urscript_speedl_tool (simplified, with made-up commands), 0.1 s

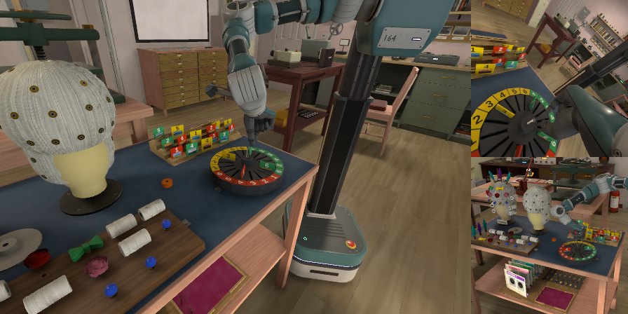R 67 290 614, 6 99 9, 38 -10 92, 6, tips 15 31 124, 16 62 126, 7 43 70, -10 41 62, -22 39 56. Base. Camera 414, 2 50 87, 100 -4 0

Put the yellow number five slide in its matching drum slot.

speedl(in_tool([0.259, 0.063, -0.026, 0.01, 0.09, -0.63]), a=5)
rq_move(239)
set_thumb([0.000, 0.000, 0.000])
set_index([0.000, 0.000, 0.000])
set_middle([0.000, 0.000, 0.000])
set_ring([0.001, 0.000, 0.014])
set_little([0.000, 0.000, 0.000])
set_base([0.000, 0.000, 0.00])
